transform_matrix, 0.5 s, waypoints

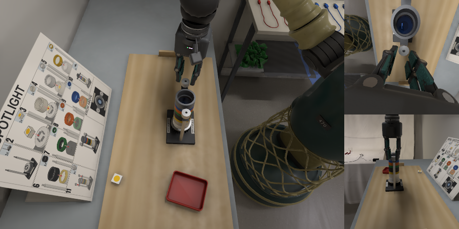R 666 -262 213, 0 1 -100, 77 -63 0, 30. Camera 895 86 655, -25 -46 -85, -91 41 5
matrix: 0.634 0.773 0.003 0.666 0.773 -0.634 0.006 -0.262 0.007 -0.001 -1.000 0.213; gripper: 0.030

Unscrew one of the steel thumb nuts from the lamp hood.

matrix: 0.994 0.105 0.007 0.659 0.105 -0.994 0.002 -0.248 0.007 -0.001 -1.000 0.213; gripper: 0.027
